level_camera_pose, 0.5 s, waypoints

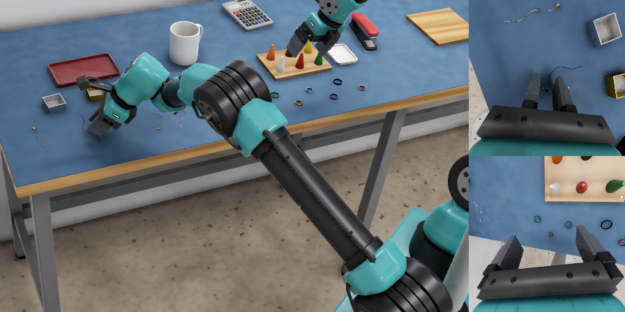R 285 1027 1600, -36 93 8, 79 26 56, 94. L -219 1130 1360, -58 81 1, 1 0 100, 24. Camera 1162, 6 66 75, 100 -9 0
R571757650464593508579526556094 L445783590442581501501500600024

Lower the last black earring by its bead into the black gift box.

L445785591442581501501500600015
